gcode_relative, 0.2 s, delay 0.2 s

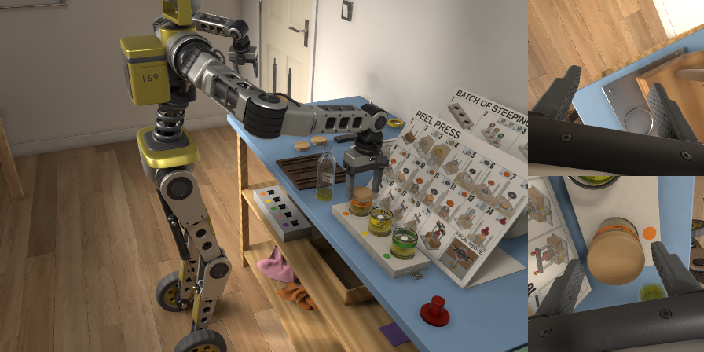R 395 -504 90, 0 0 -100, -100 -2 0, 72. L 384 367 170, 26 32 -91, 78 -62 0, 72. Base. Camera -234 -1356 716, 33 81 -49, 93 -37 0

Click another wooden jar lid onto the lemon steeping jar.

T1 G91 G1 X9.1 Y15.9 Z9.7 A0.0 B0.0 C2.0 S72.3
